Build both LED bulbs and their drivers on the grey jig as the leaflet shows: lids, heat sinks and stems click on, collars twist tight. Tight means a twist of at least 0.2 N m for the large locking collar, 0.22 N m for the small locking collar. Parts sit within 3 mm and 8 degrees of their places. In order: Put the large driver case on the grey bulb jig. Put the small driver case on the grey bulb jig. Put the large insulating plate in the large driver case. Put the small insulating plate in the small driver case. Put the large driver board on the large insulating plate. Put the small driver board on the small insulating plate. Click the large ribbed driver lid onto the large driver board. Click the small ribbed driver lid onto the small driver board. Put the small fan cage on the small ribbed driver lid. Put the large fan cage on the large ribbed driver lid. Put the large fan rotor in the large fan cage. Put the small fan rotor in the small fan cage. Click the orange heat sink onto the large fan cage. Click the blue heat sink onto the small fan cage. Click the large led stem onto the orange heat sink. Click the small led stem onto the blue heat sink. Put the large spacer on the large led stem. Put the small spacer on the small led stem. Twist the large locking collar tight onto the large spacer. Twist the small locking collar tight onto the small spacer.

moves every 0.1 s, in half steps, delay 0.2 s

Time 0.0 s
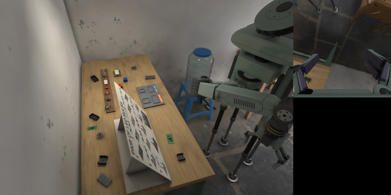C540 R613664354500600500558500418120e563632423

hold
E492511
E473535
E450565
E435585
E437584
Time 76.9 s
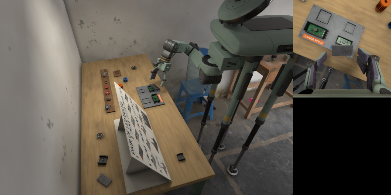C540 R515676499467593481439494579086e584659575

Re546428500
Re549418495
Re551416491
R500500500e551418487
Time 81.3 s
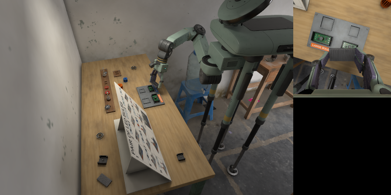C540 R513673489480597485450503587072e582622567

R495502431512522481500e390498437
R498510460507512489500e431514463
R500516484e465524489
R500514498e488522503
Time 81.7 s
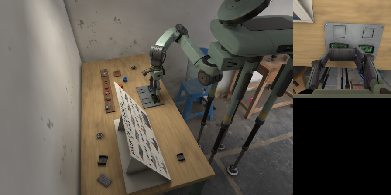C540 R511671471497600498469501595072e550617552

R500508502
hold
hold
R500500500
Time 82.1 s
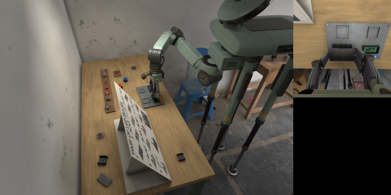C540 R511673468500600500473500596072e546621551

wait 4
R500512500
R500524500
R500528500
R500524498
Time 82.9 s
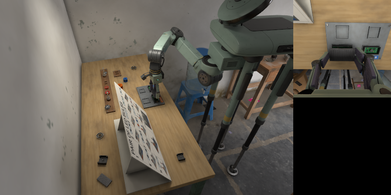C540 R511675468500600500473500596072e545621551

R500520500
R500516500
R500514500
R500512500
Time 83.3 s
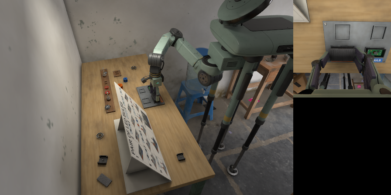C540 R511680468500600500472500596072e545623551

R500512500
R500514500
R500518500
R500520500
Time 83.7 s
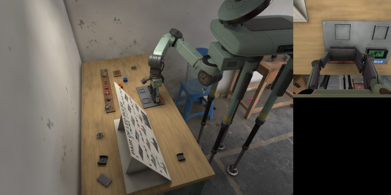C540 R511682468500600500473500596072e545624552

R500520500
R500520500500500498500
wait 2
R500512500
R500506500
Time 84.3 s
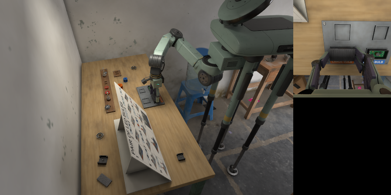C540 R511682468499600500473500596072e545624552

R500502500
R500500500500500498510
R500500500500500498509
hold
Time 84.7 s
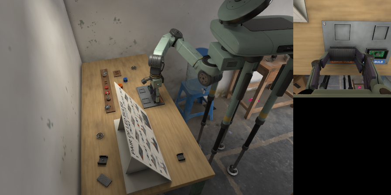C540 R511682468500600500473500596072e545624552

hold
hold
hold
R500486500500498500500
R500472500500494500464
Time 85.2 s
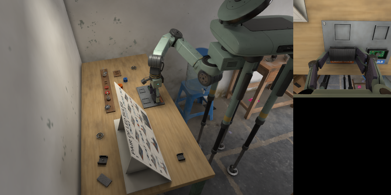C540 R511682468500600500473500596081e545624552

R500468500500490500500
R500474500500490500500
R500486500500494500500
R500494500
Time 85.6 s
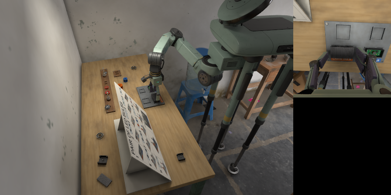C540 R511678468500600500470500595078e545623551

R500500500500498500500
hold
hold
hold
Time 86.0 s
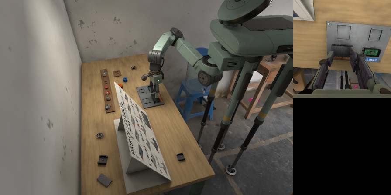C540 R511675468500600500466500594046e545623551

B503499501
B511498503
B522496507
B535494512
B546492516
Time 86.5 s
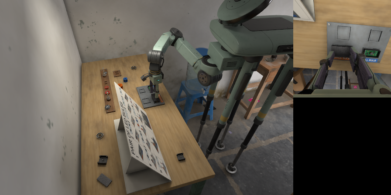C540 R510675468500600500465500594045e543623551

B555490518
B560489520
B565488522
B568488523
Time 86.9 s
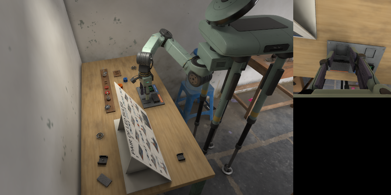C540 R496675464500600500462500593045e523623548

B568488522
B566488522
B560489520
B554490518
